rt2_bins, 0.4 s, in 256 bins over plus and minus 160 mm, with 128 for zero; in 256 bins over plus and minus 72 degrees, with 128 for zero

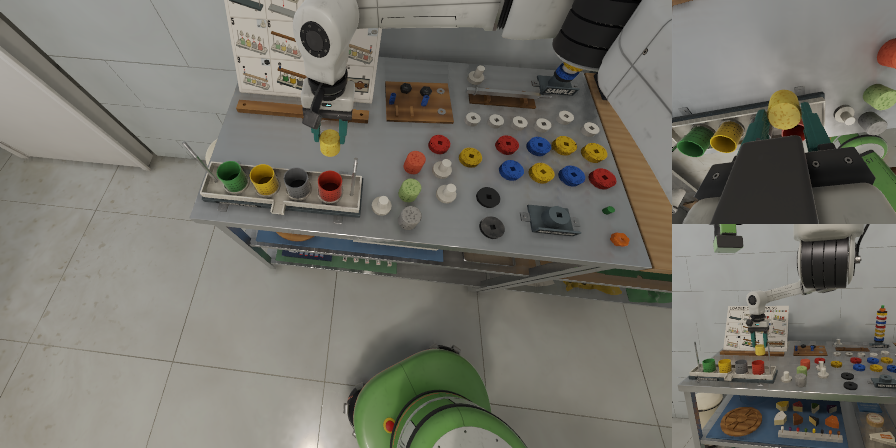R 857 25 133, 0 -1 -100, -50 -86 1, 48. Base. Head -24 69. Camera 493 172 583, 33 -15 -93, -41 -91 0

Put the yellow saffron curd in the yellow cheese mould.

0 130 205 137 128 128 128 136 128 128 128 128 128
